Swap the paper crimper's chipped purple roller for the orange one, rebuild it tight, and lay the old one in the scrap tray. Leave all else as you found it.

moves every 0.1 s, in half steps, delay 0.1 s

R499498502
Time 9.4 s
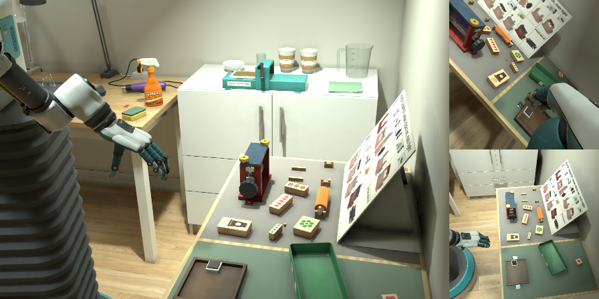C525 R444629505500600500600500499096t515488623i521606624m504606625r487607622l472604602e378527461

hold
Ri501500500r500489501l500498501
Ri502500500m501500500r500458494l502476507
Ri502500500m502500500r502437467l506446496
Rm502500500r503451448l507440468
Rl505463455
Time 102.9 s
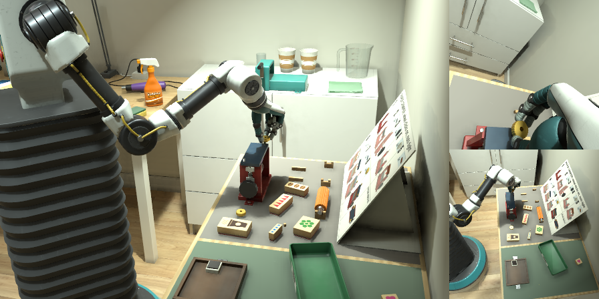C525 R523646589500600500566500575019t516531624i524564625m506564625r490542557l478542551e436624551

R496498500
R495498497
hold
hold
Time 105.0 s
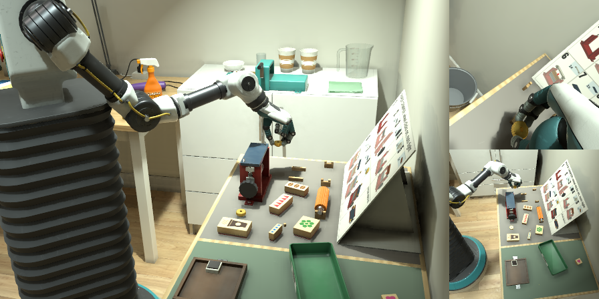C525 R534660606499600500600501500018t515531624i524564625m506564625r490543556l478542551e434618579

R496560502501534498500t501514496i499493498
R497546501501526498500t501516495i499492498m500492497
R497524501501516498500t501513496i499494498m501494498
R497504501498506499500
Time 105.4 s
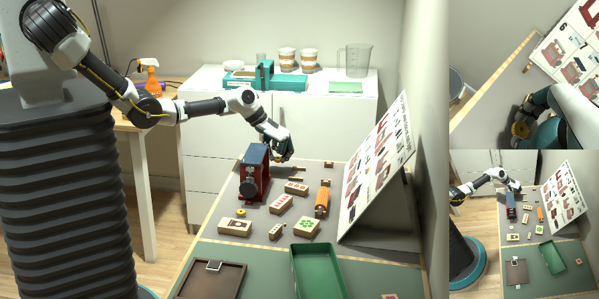C525 R534673606500600500597501477018t515531624i524564625m505564625r490543556l478542551e435616582

R497498501m500494498
hold
hold
R498504499
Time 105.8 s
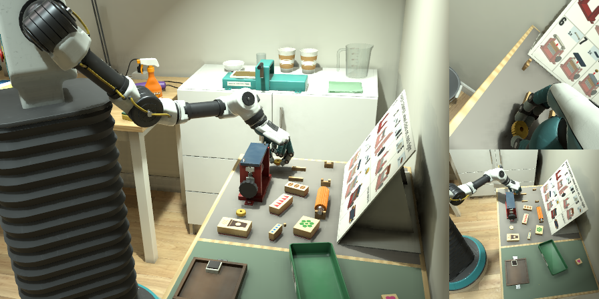C525 R534674606500600500597500474019t515531624i524564625m506564625r490543556l478542551e436616582

R498512499
R497518501
R497514501t501509497i499495499m500495498
Rt500503499i500498499m500498499
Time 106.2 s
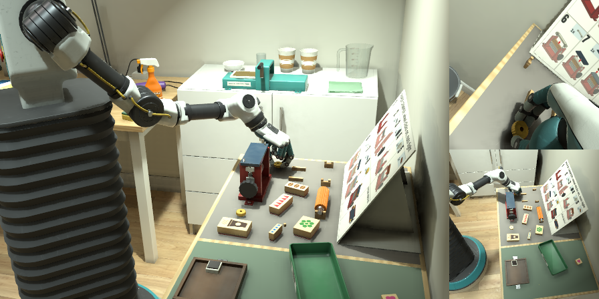C525 R534677606500600500597500475019t515531624i524564625m506564625r490543556l478542551e437615582

Rt500499500i500501500m500501500
R497496501t500497500i500503500m500503500
Rt500496500i500505500m500505500
Rt500493500i500508500m500508500r500499502l500499501
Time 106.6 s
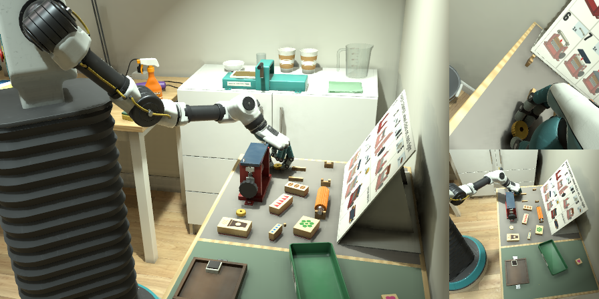C525 R534678606500600500597500474023t515528624i524566625m506566625r490543556l478542551e437615582

Ri500505500m500505500r500498506l500498505
Rr500499504l500499504
Ri499500500l500499503
Rr500500502l500500502
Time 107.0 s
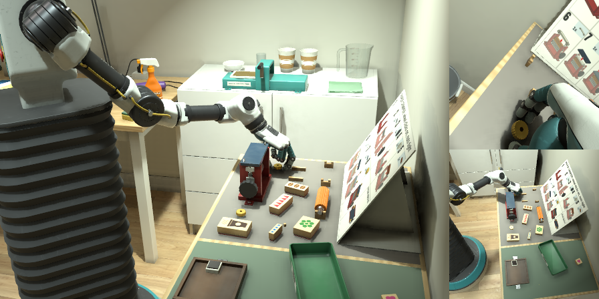C525 R534678606500600500597500474036t515522624i524572625m506572625r490541561l478540555e437615582

R499496502m501500500
Rr500500502l501500502
Rr500500502
Rr500500502l500500502
Rl500500502
Rr500499501
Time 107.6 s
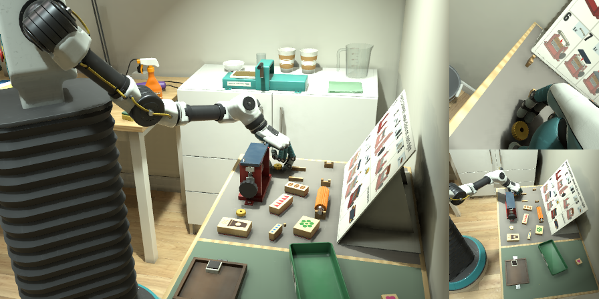C525 R534678606500600500597500474036t515521624i523572625m507572625r490541564l478540559e437615582

R497488501r500499501
R497476501r500499501
R496460502
R497444501
